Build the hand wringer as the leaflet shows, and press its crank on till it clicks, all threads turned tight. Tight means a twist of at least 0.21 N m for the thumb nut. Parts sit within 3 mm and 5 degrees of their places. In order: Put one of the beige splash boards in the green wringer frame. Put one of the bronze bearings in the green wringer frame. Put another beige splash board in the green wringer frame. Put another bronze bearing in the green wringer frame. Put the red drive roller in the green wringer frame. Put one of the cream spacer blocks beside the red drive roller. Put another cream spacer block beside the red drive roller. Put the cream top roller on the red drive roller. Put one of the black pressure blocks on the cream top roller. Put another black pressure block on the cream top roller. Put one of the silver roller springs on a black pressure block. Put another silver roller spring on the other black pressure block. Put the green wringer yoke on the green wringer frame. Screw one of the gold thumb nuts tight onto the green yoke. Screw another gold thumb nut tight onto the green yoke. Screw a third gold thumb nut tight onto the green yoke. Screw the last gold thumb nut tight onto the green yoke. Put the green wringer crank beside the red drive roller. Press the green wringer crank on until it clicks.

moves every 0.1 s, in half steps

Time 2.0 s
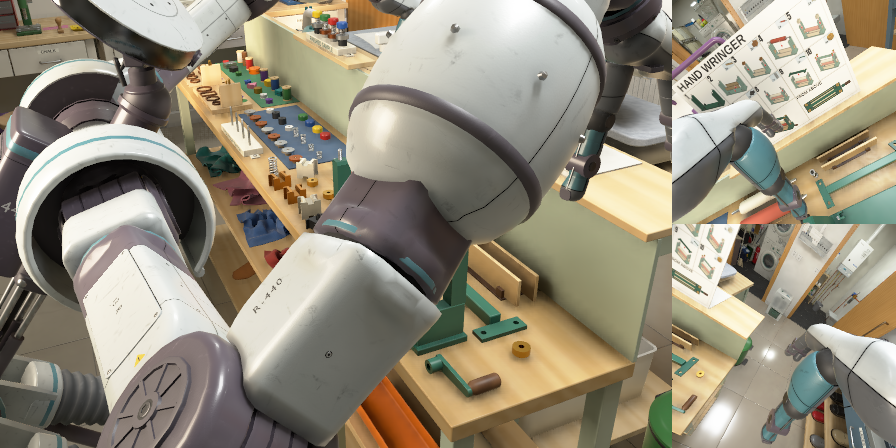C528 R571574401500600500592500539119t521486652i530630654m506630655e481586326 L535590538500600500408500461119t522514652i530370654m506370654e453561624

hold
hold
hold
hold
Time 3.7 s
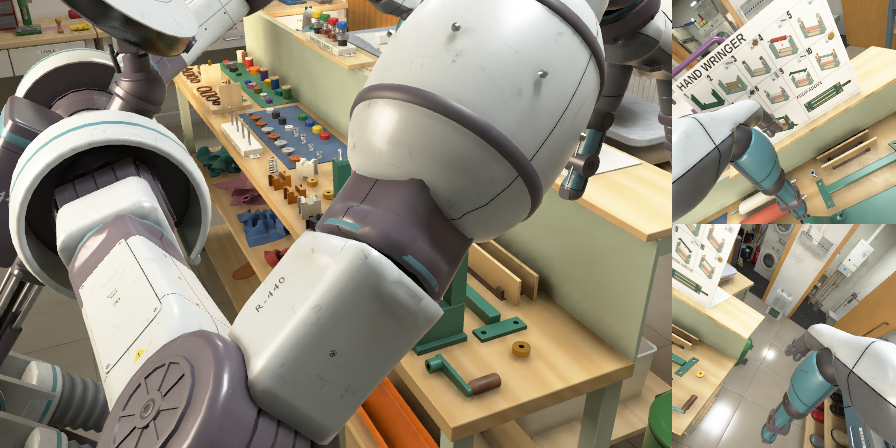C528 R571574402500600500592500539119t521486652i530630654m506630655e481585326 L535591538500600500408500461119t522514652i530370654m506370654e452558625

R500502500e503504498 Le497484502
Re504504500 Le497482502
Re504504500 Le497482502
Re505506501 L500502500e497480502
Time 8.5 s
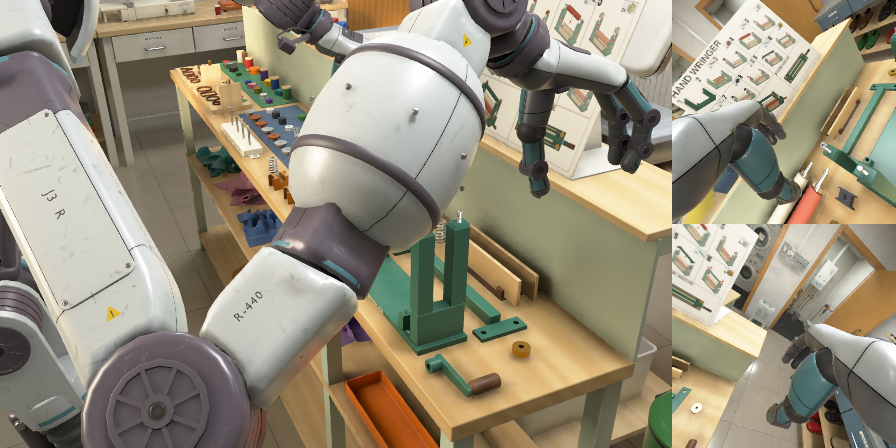C528 R568584426520598501594481527081t522507653i530609655m506609654e469599346 L513608555514597521401513505081t521493653i530391655m506391654e412521634

R503544577502494483500t500510500i500489500m500489500 L438564557521544492500t500490500i500511500m500511500e396530536
R502548575500492484500t500510500i500489500m500489500 L445570560520544491500t500490500i500511500m500511500e397532530
R501546573500492484500t500509500i500489500m500489500 L449572560520542491500t500491500i500505500m500505500e394542525
R501548573501494486500t500509500i500489500m500489500 L450572564519540493500t500498500i500505500m500505500e389546521
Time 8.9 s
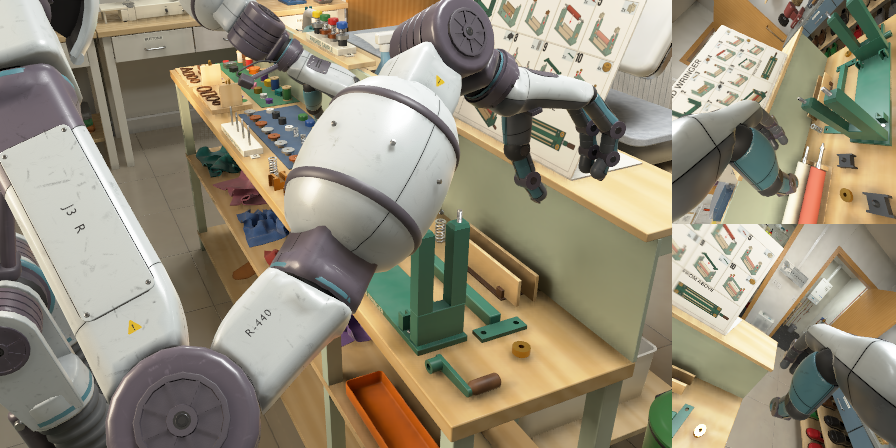C528 R569595444532595502590469531052t522521653i530593655m506593655e468608354 L500623568529591530410516540053t521479653i530406655m506406654e391529641

R500548574502494487500t500509500i500489500m500489500 L447566568518538494500t500498500e384546515
R495550575501494490500t500510500i500494500m500490500 L445560572515534494500t500498500i500503500m500501500e384536508
R490548573501494490500t500510500i500494500m500495500 L441554574513530495500t501485498i500510498m500505499
R489546572502496492500t500503499i500496499 L440544575513526495500t500498500i500500499m500501500
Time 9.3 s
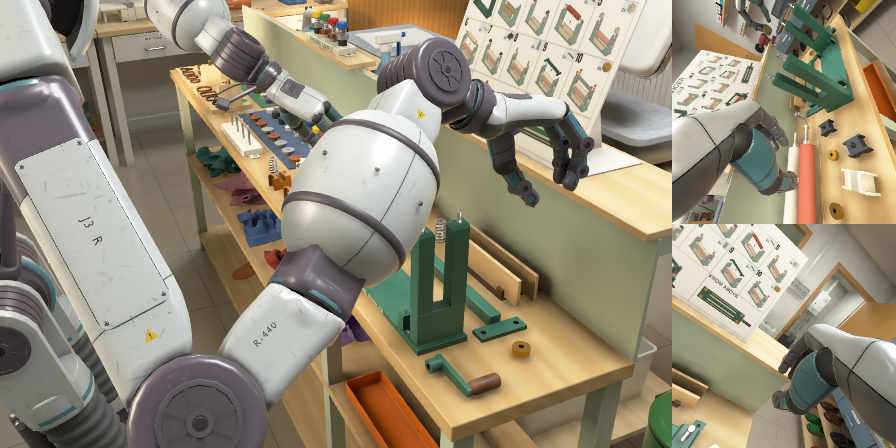C528 R568604459539592505586462534029t522532654i530583655m506581655e466616363 L489635582541585532424513563044t521474653i530411654m506409654e368536642

R484554572501496495500t501515496i500486497m500494498 L436546572511524496500i500498500e402512495
R482550573501498495500t500501500i500498500m500498500 L437542574510522497500m500498501
R480548572500498496500t500504499i500498499m500498499 L435540575510522497500
R477544571t501515496i500492497m500495498 L438536576509522495500m500499500
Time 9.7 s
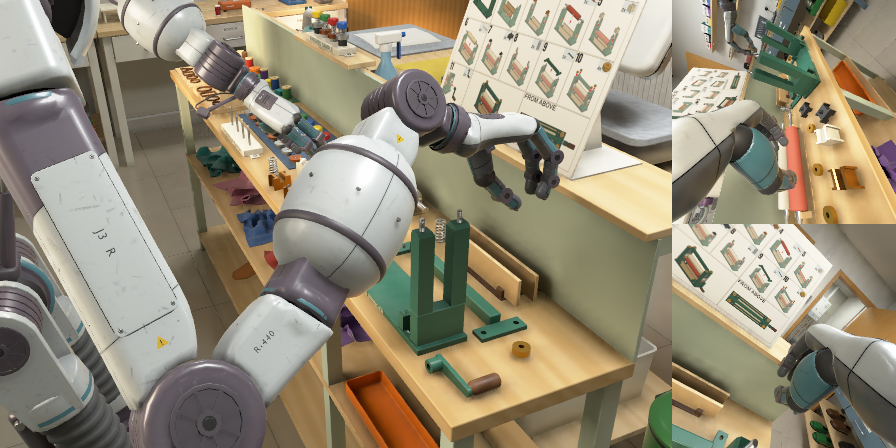C528 R565615474542591506584459536018t522539652i530576654m506578654e463626374 L476644597549582531436510576046t521475653i530409654m506409655e349537641

R474546571t500498501i500503501m500501501 L435540575510520497500
R473548569 L435540575510520497500
R473548569e482530552 L440540572510520497500
R475546568m500502500e481526551 L448542561508516498500
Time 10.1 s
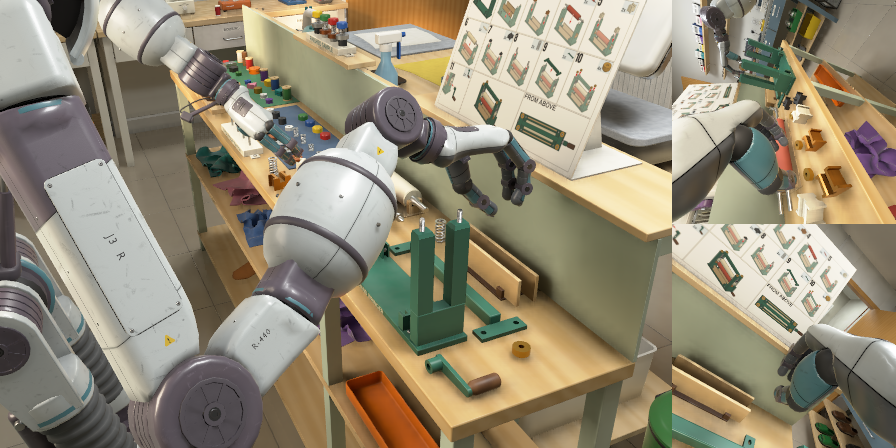C528 R559624488542590506584459536020t522538653i530578655m506578655e459633385 L462652612556578528448506585047t521476653i530409654m506408655e336536638

R475546568e481526551 L460542547506512499500e481510495
R475546568 L477540528504508500500
R475552568 L486538515
R480550565501500497500 L497522506
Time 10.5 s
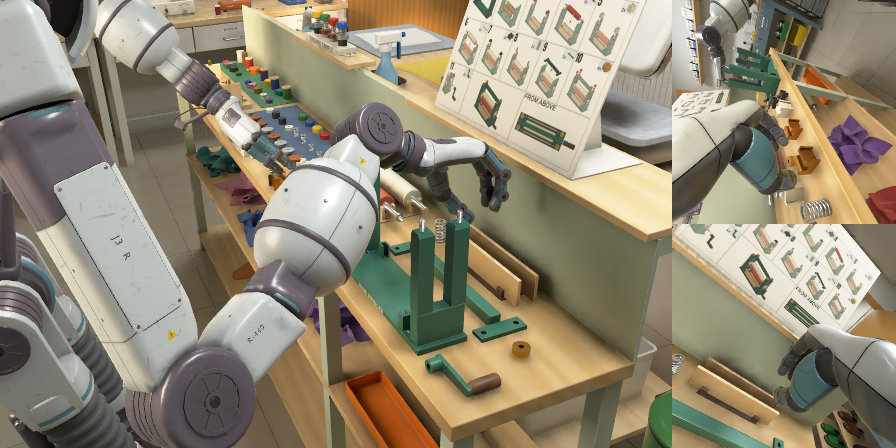C528 R554634502542590506584459536022t522537653i530579655m506579654e455638396 L456659619559577527454504589047t521476653i530409654m506408655e335538637

R486554559
R495556547 L502500499500500500500
R506554534e494506522
R515552521e500502512 L500500500
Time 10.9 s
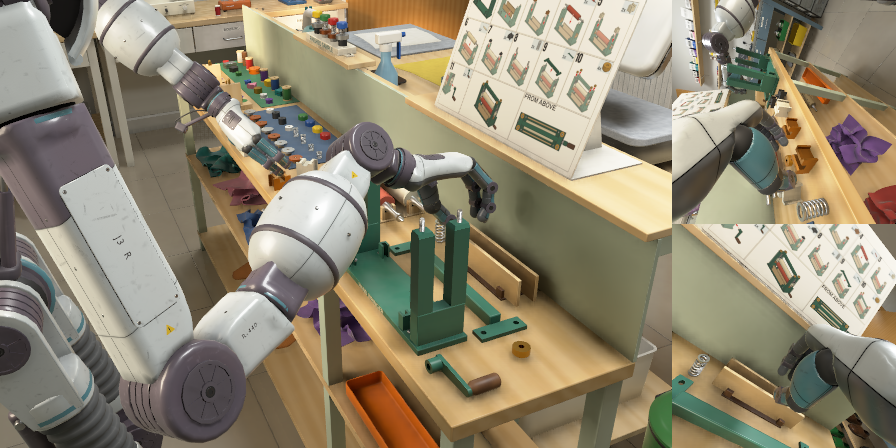C528 R553645512543590506583458536022t522537653i530579655m506579654e451641404 L457660619559576527454504589047t521476653i530409654m506408655e336539637

R520548514
R517540509
R512526505
R506512503
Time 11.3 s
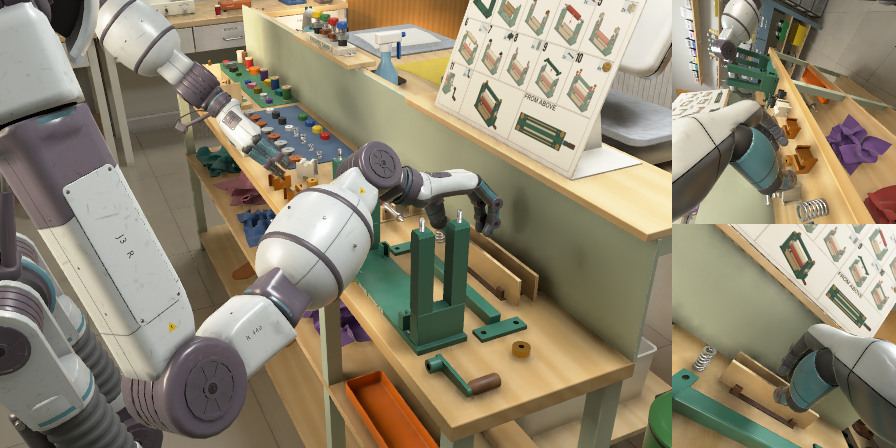C528 R556654514543590506583458536022t522537653i530579655m506579654e451642406 L457660619559576527454504589047t521476653i530409654m506408655e336539637

hold
R500500500
hold
R500502500
R502510499
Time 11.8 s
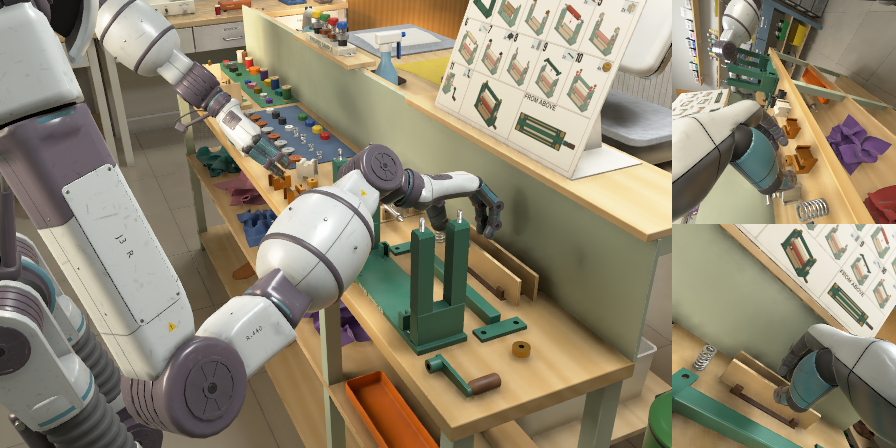C528 R557655515543590506583458536022t522537653i530579655m506579654e451642406 L457660619559576527454504589047t521476653i530409654m506408655e336539637

R502520499
R502524499
R502524499
R502520499
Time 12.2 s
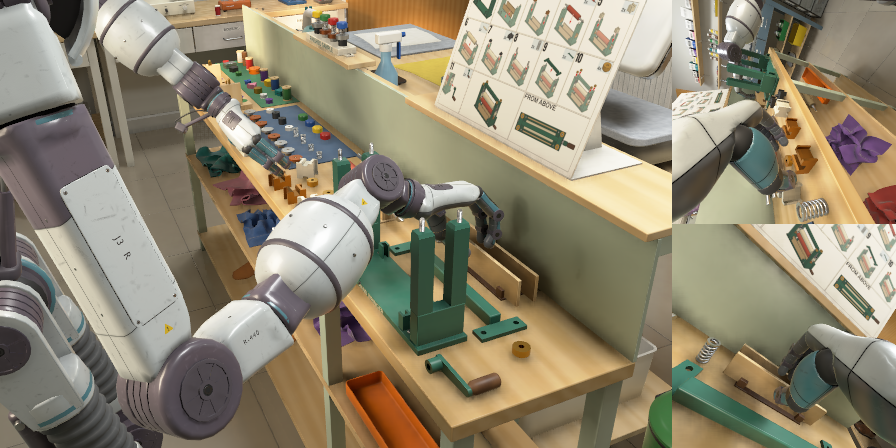C528 R557659514543590506583458536022t522537653i530579655m506579654e450642406 L457660619559576527454504589047t521476653i530409654m506408655e336539637

R500518500
R500516500
R500516500498500501500t500502500i500498500m500499500
R500510500498500504500
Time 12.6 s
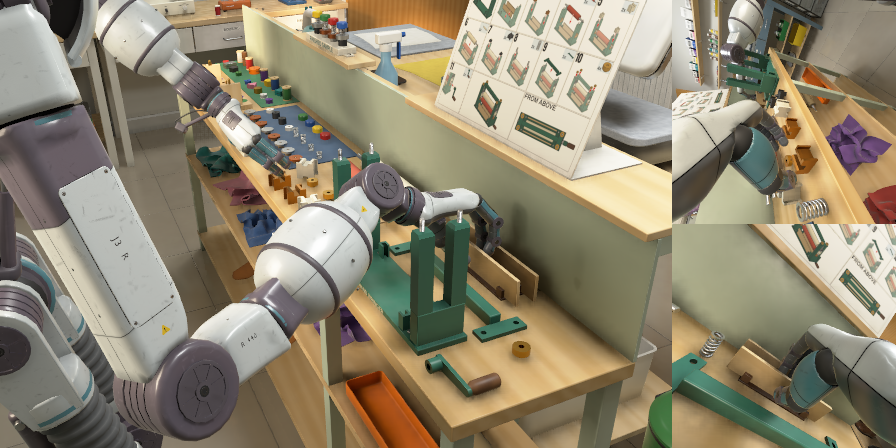C528 R557663514543590505583458536021t522538653i530578655m506579654e449643406 L457660619559576527454504589047t521476653i530409654m506408655e336539637

R501504502499500505500t500507498i500495498m500498499
R503500501497500506500t500502500i500497500m500498500
R503498501497500506500i500499500
Rt500503500i500498500m500499500
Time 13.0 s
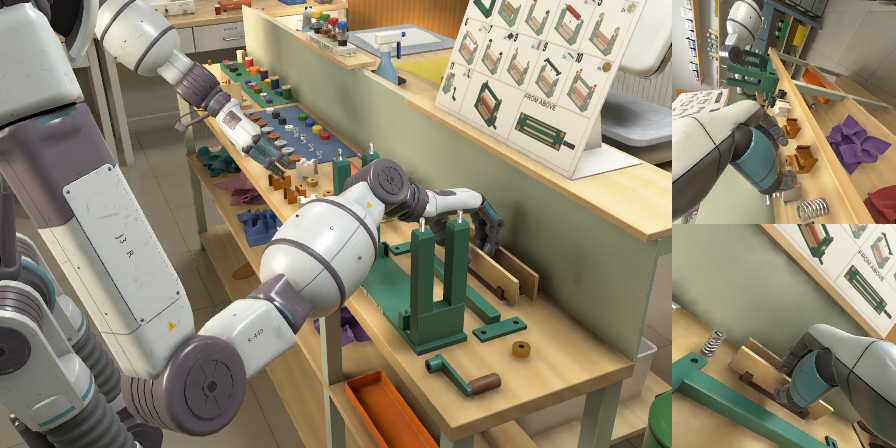C528 R557663514539592504585462537015t522541653i530575654m506577654e451642407 L457660619559576527454504589047t521476653i530409654m506408655e336539637

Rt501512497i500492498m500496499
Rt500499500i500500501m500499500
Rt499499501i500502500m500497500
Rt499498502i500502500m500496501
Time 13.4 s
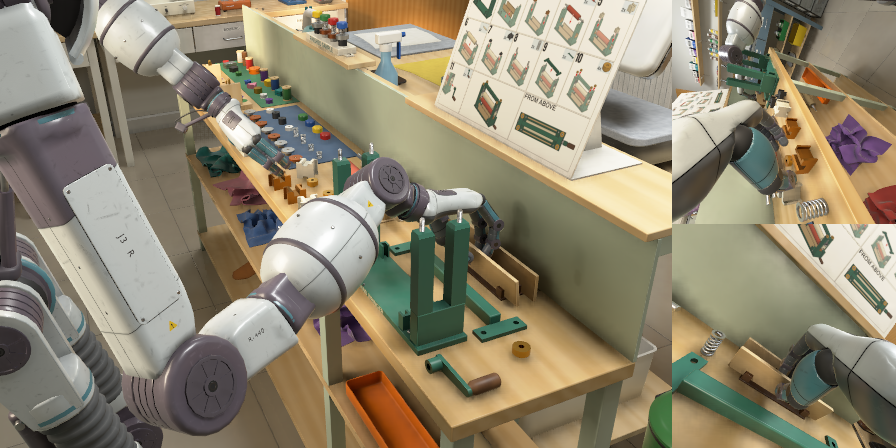C528 R557663514539592504585463537011t521543653i530575655m506575654e451642407 L457660619559576527454504589047t521476653i530409654m506408655e336539637

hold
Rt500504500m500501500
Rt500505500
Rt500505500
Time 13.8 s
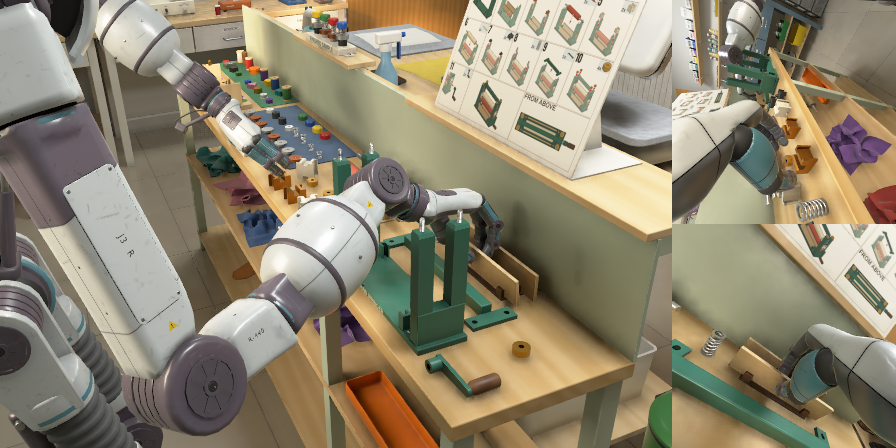C528 R557663514539592504585463537007t521548653i530575654m506575655e451642407 L457660619559576527454504589047t521476653i530409654m506408655e336539637

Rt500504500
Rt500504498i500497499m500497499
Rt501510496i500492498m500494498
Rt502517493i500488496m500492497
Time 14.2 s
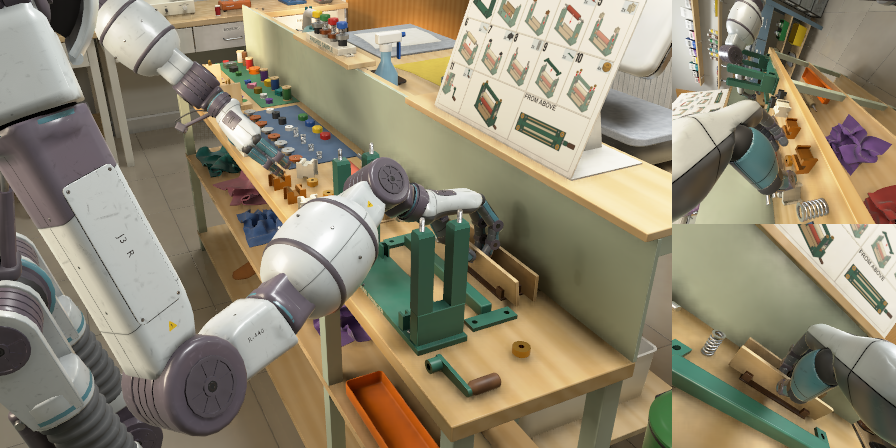C528 R557663514539592504585463537003t522550652i530573654m506574654e451642407 L457660619559576527454504589047t521476653i530409654m506408655e336539637

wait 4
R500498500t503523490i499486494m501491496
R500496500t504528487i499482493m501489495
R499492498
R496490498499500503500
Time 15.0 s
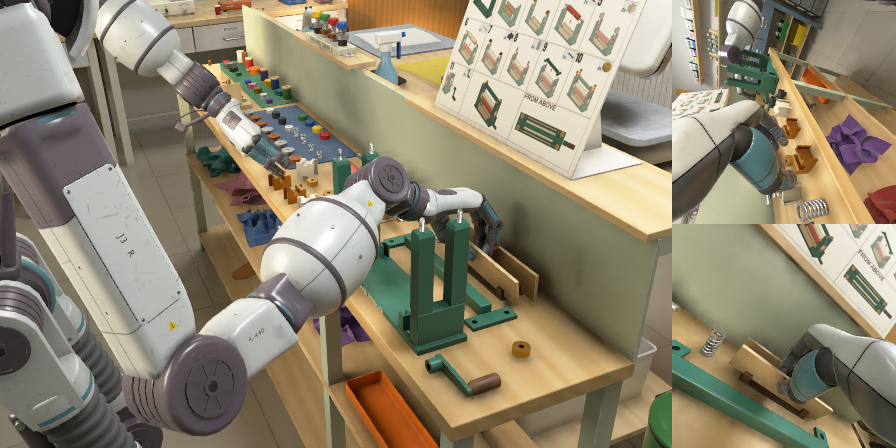C528 R557662514539592504585463537001t522551652i530573654m506573654e451642407 L457660619559576527454504589047t521476653i530409654m506408655e336539637

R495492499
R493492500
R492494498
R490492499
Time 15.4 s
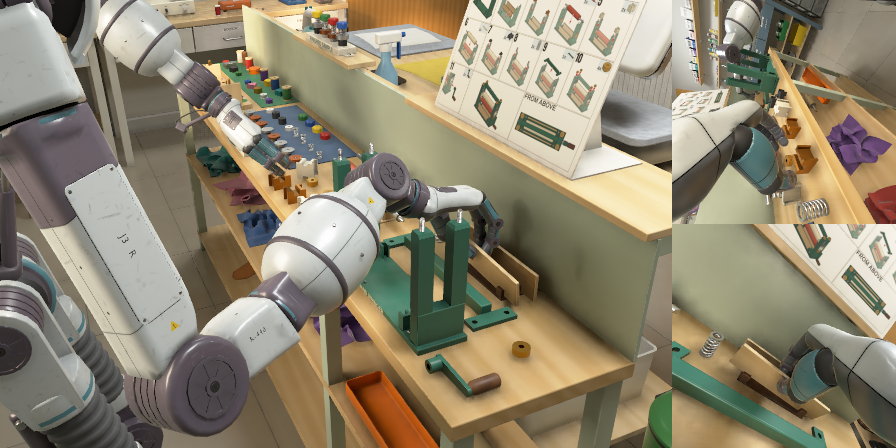C528 R557661514537593504586464537001t522552652i530573654m506574655e451642407 L457660619558577527454504589047t521476653i530409654m506408655e336539637

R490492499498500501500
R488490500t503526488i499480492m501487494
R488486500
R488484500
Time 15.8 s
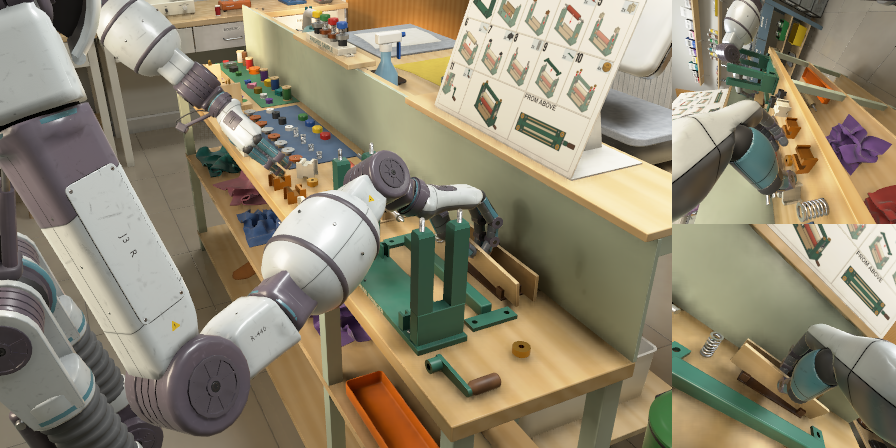C528 R557661513537593503586465537001t522554651i529574654m506575655e452642407 L457660619558577527454504589047t521476653i530409654m506408655e336539637

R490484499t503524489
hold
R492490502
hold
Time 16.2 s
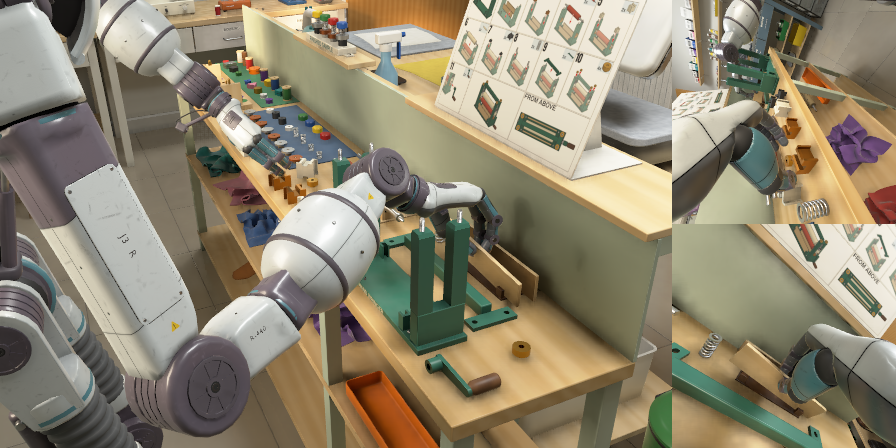C528 R556659513537593503586465537001t520554651i528574654m506576656e452641407 L457660619558576527454504589047t521476653i530409654m506408655e336539637

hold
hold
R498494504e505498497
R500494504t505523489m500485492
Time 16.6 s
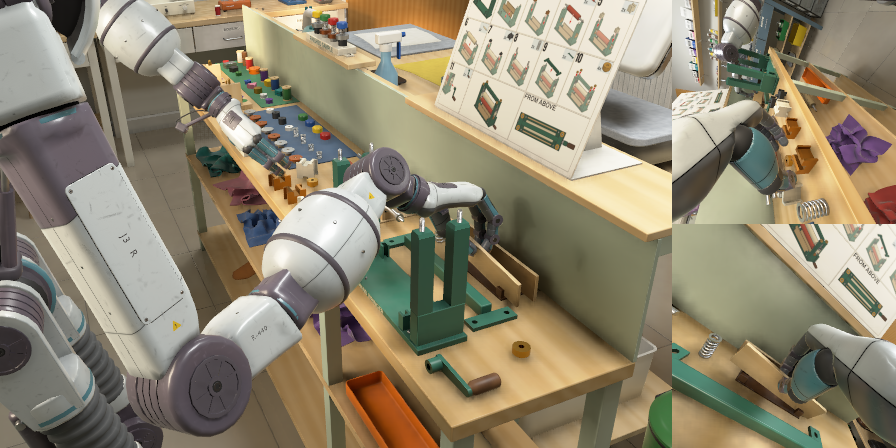C528 R556659513537593503586465537001t521553651i528574654m506575655e452641406 L457660619559576527454504589047t521476653i530409654m506408655e336539637

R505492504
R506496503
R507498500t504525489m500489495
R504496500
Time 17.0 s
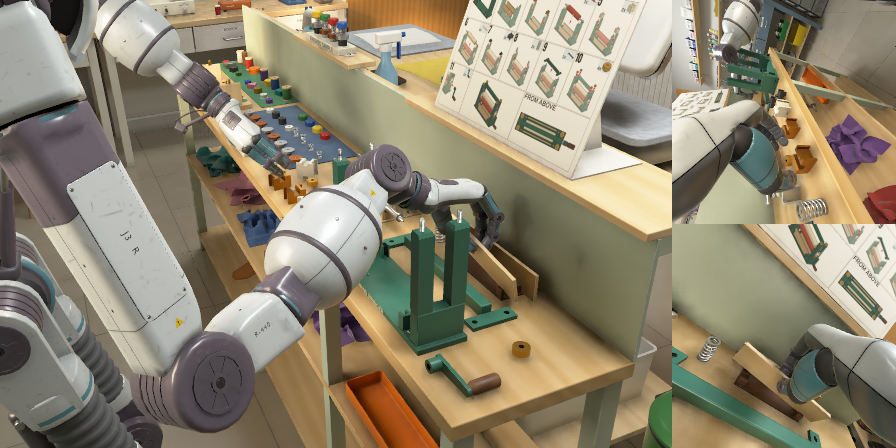C528 R557658514537593503586465537001t521552652i528573654m505573654e454641407 L456660619559576527454504589047t521476653i530409654m506408655e336539637

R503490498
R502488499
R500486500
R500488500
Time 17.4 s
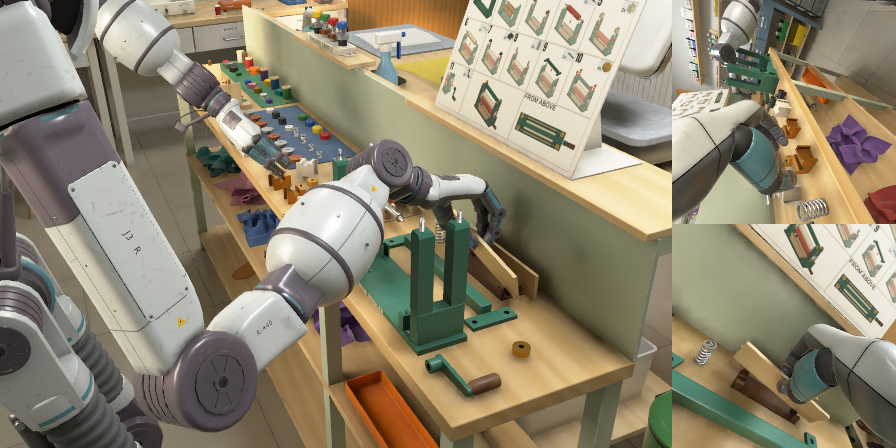C528 R558656514537593503586465537000t522552652i528573654m505572654e454641407 L457660619559576527454504589047t521476653i530409654m506408655e336539637

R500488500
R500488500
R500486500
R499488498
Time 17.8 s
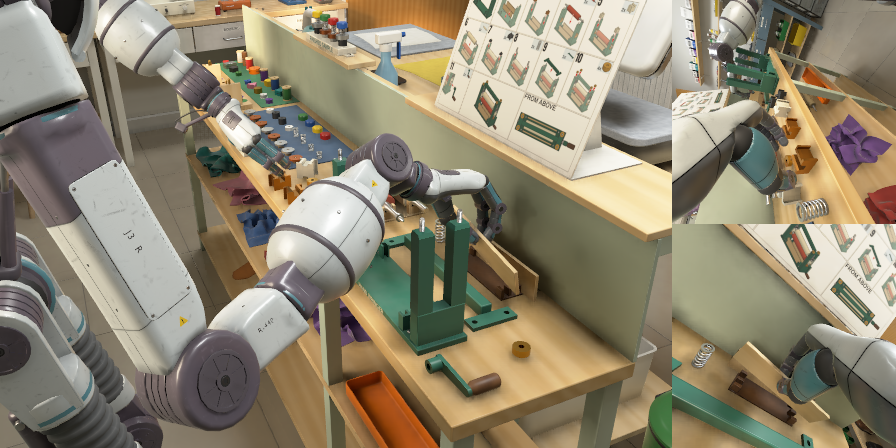C528 R558653514537593503586465537000t522552652i528573654m505572654e455640408 L457660619559576527454504589047t521476653i530409654m506408655e336539637

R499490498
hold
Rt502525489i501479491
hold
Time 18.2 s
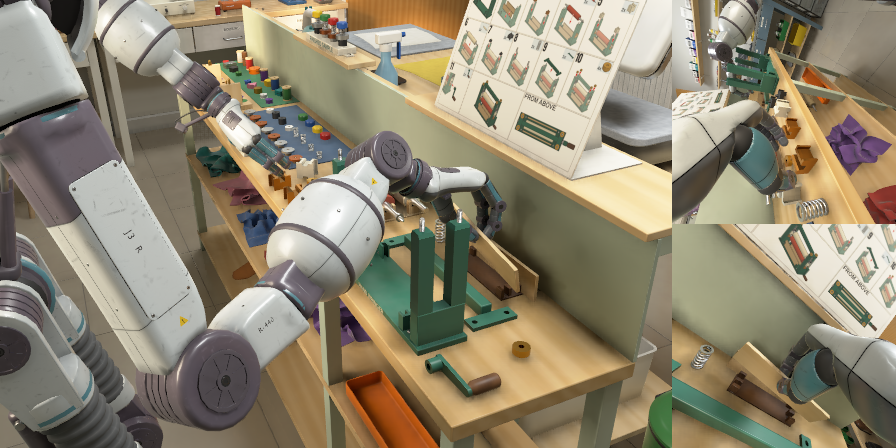C528 R557653513537593503586465537001t521552652i529573654m505572654e455640407 L457660619559576527454504589047t521476653i530409654m506408655e336539637

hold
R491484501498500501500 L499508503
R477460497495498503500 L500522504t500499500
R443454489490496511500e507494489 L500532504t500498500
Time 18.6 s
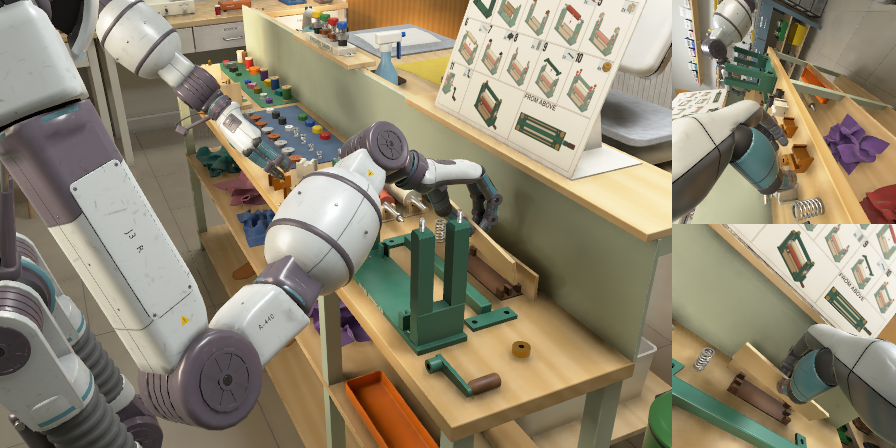C528 R554648513536593501586467539001t521552652i529573654m505572654e456640408 L457663619559577527454504589046t521475653i530409654m506408655e337540638

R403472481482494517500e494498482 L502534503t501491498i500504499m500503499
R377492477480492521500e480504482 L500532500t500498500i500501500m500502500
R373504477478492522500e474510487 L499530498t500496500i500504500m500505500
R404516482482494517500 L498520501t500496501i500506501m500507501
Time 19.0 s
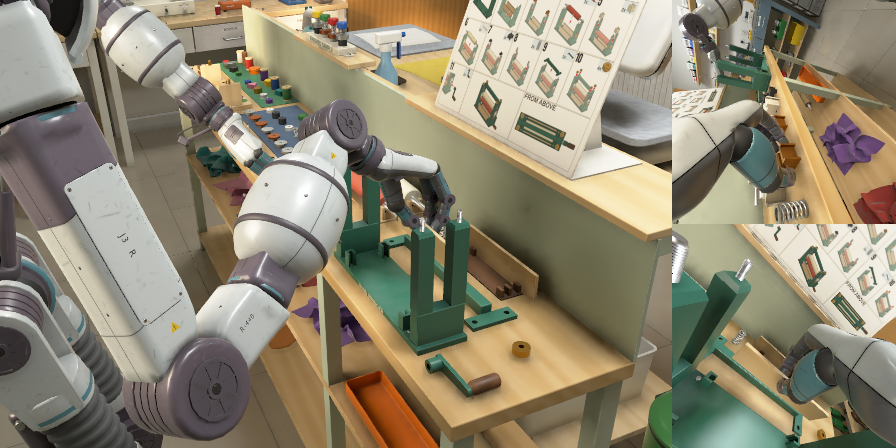C528 R530646508524597490587484546001t521552652i529573654m505572654e453641404 L457670620559576527454504589038t522470653i530412654m506412654e341543638

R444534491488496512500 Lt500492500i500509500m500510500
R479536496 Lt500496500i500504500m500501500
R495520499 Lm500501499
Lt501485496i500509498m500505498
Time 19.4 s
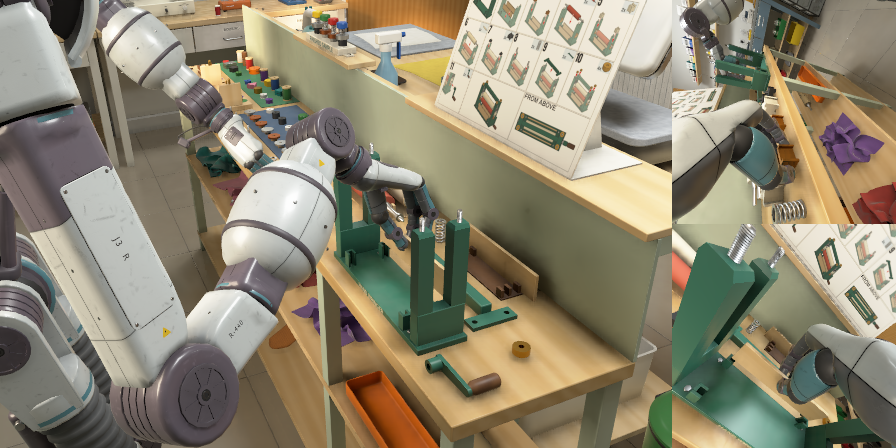C528 R526651507520597487587488548001t521552652i529573654m505572654e449642402 L457670620559576527454504589031t522467654i530416655m506416655e341543638

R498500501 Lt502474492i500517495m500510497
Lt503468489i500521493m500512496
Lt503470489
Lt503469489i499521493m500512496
